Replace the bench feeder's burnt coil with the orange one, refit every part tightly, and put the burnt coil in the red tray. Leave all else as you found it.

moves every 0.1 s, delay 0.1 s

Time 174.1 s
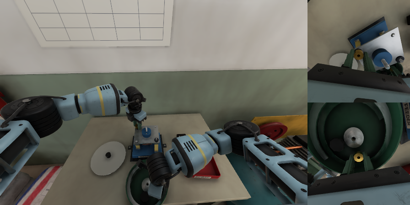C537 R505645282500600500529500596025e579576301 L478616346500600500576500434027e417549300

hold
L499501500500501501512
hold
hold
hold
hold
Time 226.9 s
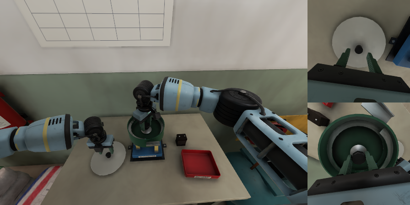C537 R491605335499600499430498429038e563547308 L436640320499600500600501505050e379559276

R500500500502556498500
R500500500501556498500
R500500500501557499500
R500500500500557499500
R500500500500556499500
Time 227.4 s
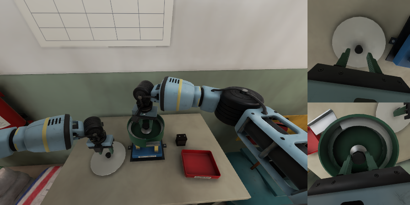C537 R491605335499600500403499525038e564546308 L436639320499600500600501505050e378559276

R500500500500557499500
R500500500500557499500
R500500500500553499500
R500500500500538499500
R500500500500520500510
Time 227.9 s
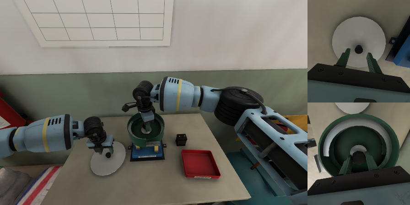C537 R491605335500600500471499596038e563546308 L436639320499600500600501505050e378559276

R500500500500508500509
hold
hold
R500500500500496499500
R500500500500476499500
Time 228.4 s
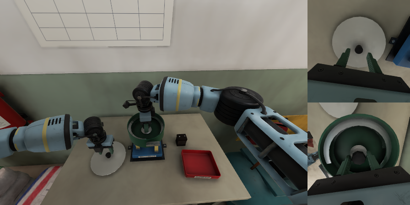C537 R491605335500600500489500599047e563546308 L436639320499600500600501505050e379559276

R500500500499455500500
R500500500499445500500
R500500500500444500500
R500500500500444500500
R500500500499443499500
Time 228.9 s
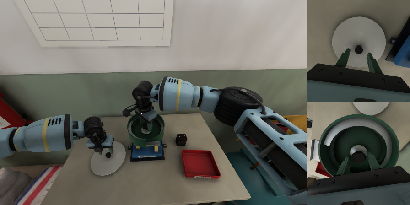C537 R491605335500600500424500565047e563546308 L436639320499600500600501505050e379559276

R500500500499443499500
R500500500500443500500
R500500500500443500500
R500500500500443500500
R500500500499444500500
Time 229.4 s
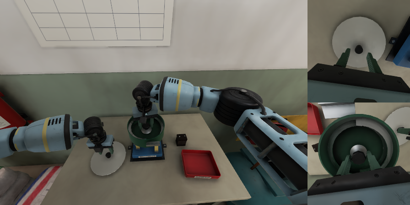C537 R491605335500600500406500467047e563547308 L436639320499600500600501505050e379559276

R500500500499444500500
R500500500500443500500
R500500500500443500500
R500500500500444499500
R500500500500444499500
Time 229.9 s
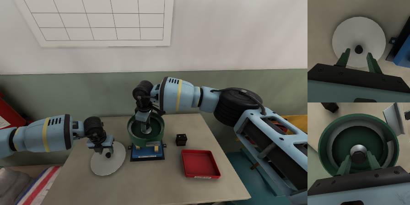C537 R491605335499600500482500402047e563547308 L436639320499600500600501505050e379559276

R500500500499443500500
R500500500499444500500
R500501500500443500500
R500500500500443500500
R500500500499443499500
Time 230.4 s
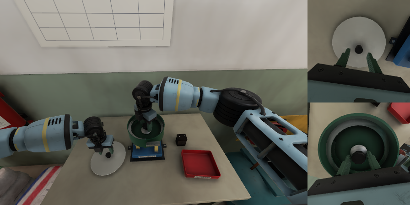C537 R491605335500600500575500434047e563547308 L436639320499600500600501505050e379559276

R500500500499446499500
R500500500500460500500
R500500500500476500500
R500500500500490500500
R500500500500497500500
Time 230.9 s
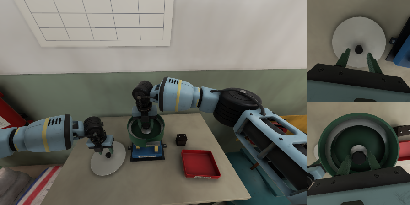C537 R491605335500600500600500509047e563547308 L436639320499600500600501505050e379559276

hold
R500500500500500500460
R500500500500500500460
R500500500500500500460
R500500500500501500490
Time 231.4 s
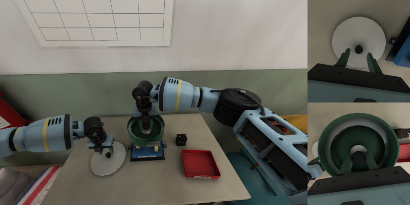C537 R491605335500600500599500512038e563547308 L436639320499600500600501505050e379559276

R500500500500504500490
R500500500500523500490
R500500500500544500500e500497500
R500500500501555501500
R500500500501556501500
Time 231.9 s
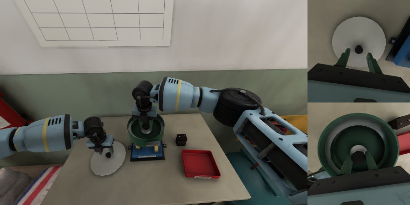C537 R491605335500600500598500479038e563547308 L436639320499600500600501505050e379559276

R500500500501557500500
R500500500501557500500
R500500500501556500500
R500500500502556500500
R500500500502557500500
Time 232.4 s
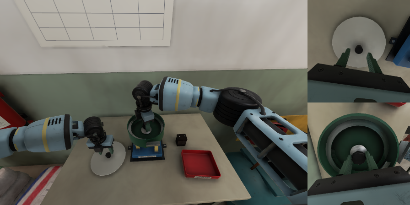C537 R491605334500600499531499405038e563547308 L436639320499600500600501505050e379559276

R500500500502557500500
R500500500502557500500
R500500500502557499500
R500500500502557499500
R500500500502557499500e499495500
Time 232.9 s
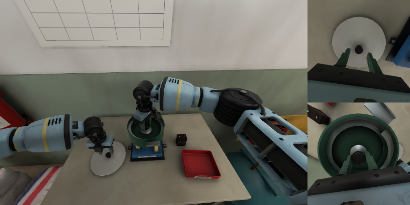C537 R491605334499600499433498426038e563547308 L436639320499600500600501505050e378559276

R500500500502556499500
R500500500501557499500
R500500500501557498500
R500500500501557499500
R500500500500557499500
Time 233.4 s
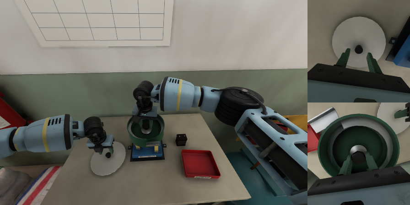C537 R491605335499600500402499520038e564546308 L436639320499600500600501505050e378559276

R500500500500558499500
R500500500500556499500
R500500500500554499500
R500500500500540500500
R500500500500524500500
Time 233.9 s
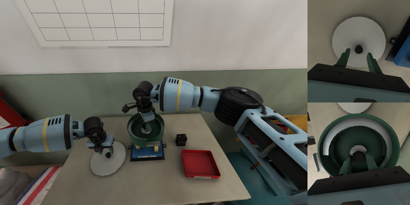C537 R491605335500600500467500594038e563546308 L436639320499600500600501505050e379559276

R500500500500511500500
hold
hold
R499500500500500500510
R499500500500500500509
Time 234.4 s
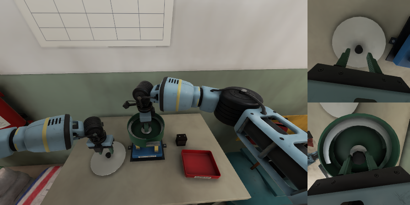C537 R491605335500600500488500599038e563546308 L436639320499600500600501505050e379559276

hold
hold
R501500500500496500500 L500501500
R501500500500477500500 L500509500
R500500500500456499500 L500518500e503505502
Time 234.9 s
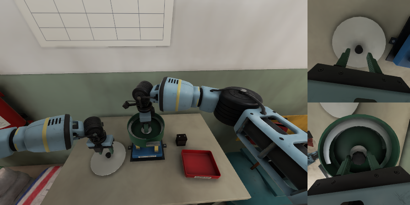C537 R491605335500600500486500599047e563546308 L436639320499600500600501505050e379559276

R500500500499446499500 L500522500e504507502
R500500500499443499500 L500520500e504507501
R500500500500443500500 L500512500
R500500500500443500500 L500504499500500499460
R500500500499444500500 L500500500500500499460
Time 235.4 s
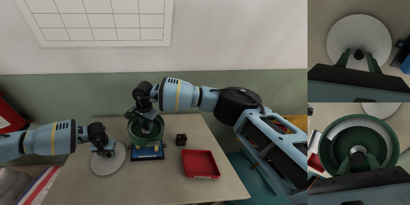C537 R491605335500600500412500548047e563546308 L436649320499600500600501505050e381563277

R500500500499443500500 L500500500500500500460
R500500500500443500500 L500500500500500500472
R500500500500443500500
R500500500500444500500
R500500500500443499500
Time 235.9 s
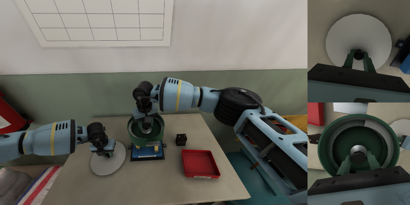C537 R491605335500600500414500448047e563547308 L436649320500600500600500505027e380563277

R500500500500443499500
R500500500499443500500 L500499500
R500500500499443500500 L500495500
R500500500500443500500 L500490501
R500500500500443500500 L500488501
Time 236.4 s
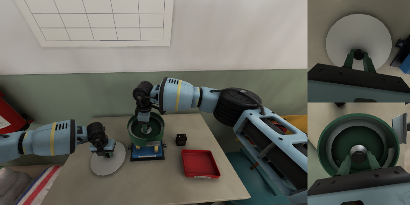C537 R491606335500600500502500400047e563547308 L436648320500600500600500505027e380562277

R500500500499444499500 L500488500
R500500500499444499500 L500492500
R500500500500443500500
R501500500500444500500
R501500500500447500500
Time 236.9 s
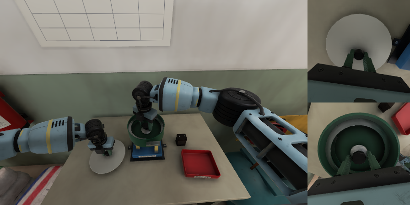C537 R491605335500600500588500452047e563547308 L436644320500600500600500505027e379560276

R500500500500460500500
R500500500500476500500
R500500500500489499500
R500500500
hold
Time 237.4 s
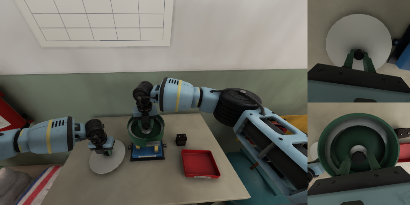C537 R491605335500600500599500511047e563547308 L436644320500600500600500505027e379560276

R500500500500500500460
R500500500500500500460
R500500500500500500460
hold
R500500500500504501500
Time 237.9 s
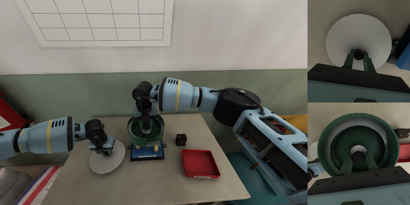C537 R491606335501600500599499512038e563547308 L436644320500600500600500505027e379560276

R500500500500522501500
R500500500500541501500
R500500500500550501500
R500500500501552501500
R500500500501552501500
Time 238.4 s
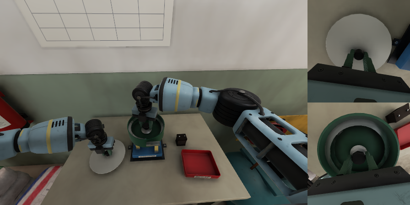C537 R491606335501600500593499463038e563547308 L436644320500600500600500505027e379560276

R500500500501552501500e501497501
R500500500501553501500
R500500500502553501500
R500500500502552500500
R500500500502553500500
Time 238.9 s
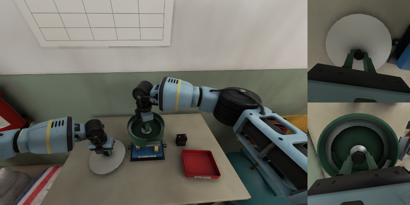C537 R491605335500600498523498403038e563547308 L436644320500600500600500505027e379560276

R500500500502552500500
R500500500502552500500
R500500500502552499500
R500500500502553499500
R500500500502553499500
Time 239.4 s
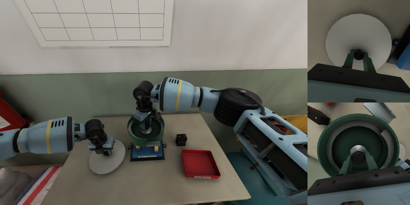C537 R491605335499600498433498426038e563547308 L436644320500600500600500505027e379560276

R500500500502552498500
R500500500502552498500
R500500500501552498500
R500500500500552498500
R500500500500549499500e497495500
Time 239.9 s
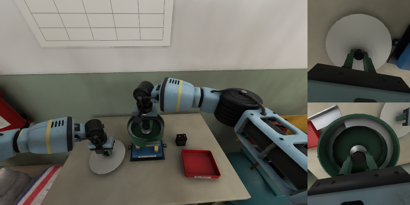C537 R491606335498600500401498513038e564547308 L436644320500600500600500505027e379560276

R500500500500533499500
hold
hold
hold
R500500500500520500500
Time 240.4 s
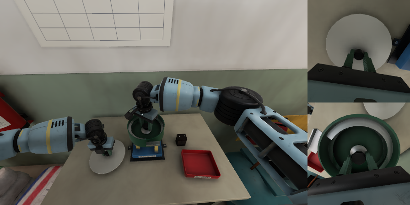C537 R491606335500600500416500554038e563546308 L436644320500600500600500505027e379560276

R500500500500535500500
R500500500500527500500
R500500500500513500500
hold
hold
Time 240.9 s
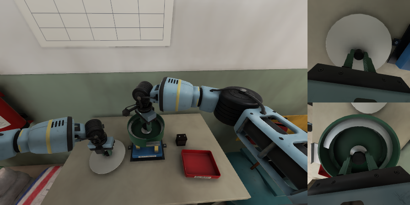C537 R491606335500600500436500577038e563546308 L436644320500600500600500505027e379560276

R500500501500503500514
hold
R500500500
hold
R500498499 L500497499
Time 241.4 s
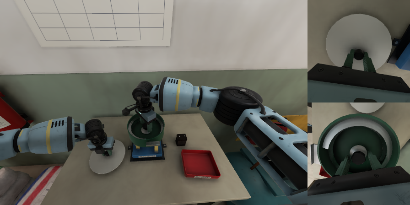C537 R491606335500600500438500579052e563546308 L436644320500600500600500505027e379560276

R501486500 L500487500
R504474501500499500523 L501473500
R517468502500493500500 L502458501
R532472503500487500500 L502449500
R544482505500484500500 L503444501
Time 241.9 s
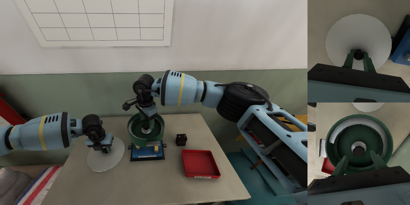C537 R494597335500600500436500576075e566541308 L436634320500600500600500505027e378556275

R548494505499482500500 L504445501e498474500
R549500506499480500500 L504445501e500474501
R548500507500480500500 L504445502e501476501
R548502506500481499500 L509446503e506477505
R546506505500481499500 L518452505e513479511
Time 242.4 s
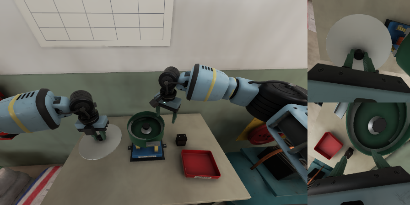C537 R518592338499600500414499551075e588540304 L438603320500600500600500505027e376543274

R540516505500480500500 L533466510e524483522
R533526505499480500500 L546483513e535489530
R526539503499481499500 L552496514e541495533
R520541504500481500500 L553497516501500500500e543496529
R517548502500482500500 L553500515e546498527
